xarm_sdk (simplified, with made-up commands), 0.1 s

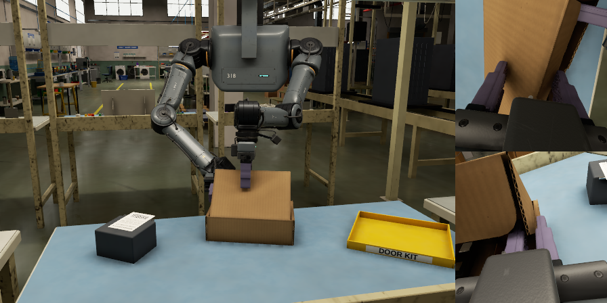R 612 -79 96, 99 -2 -15, -2 -100 -3, 16. L 624 16 149, 17 0 -99, -99 1 -17, 62. Base. Camera 1764 65 513, -97 -9 -23, -9 100 0
right.set_servo_cartesian([611.6, -79.0, 95.5, -170.4, -81.0, -10.8])
right.set_gripper_position(147)
left.set_servo_cartesian([623.6, 16.0, 148.6, -170.4, -0.2, -90.8])
left.set_gripper_position(564)
base.move(0.0, 0.0, 0.0)

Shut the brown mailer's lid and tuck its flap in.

right.set_servo_cartesian([607.6, -79.1, 95.6, -170.7, -81.0, -10.6])
right.set_gripper_position(196)
left.set_servo_cartesian([623.3, 17.0, 146.6, -170.4, -0.2, -90.4])
left.set_gripper_position(559)
base.move(0.1, -0.1, 0.0)
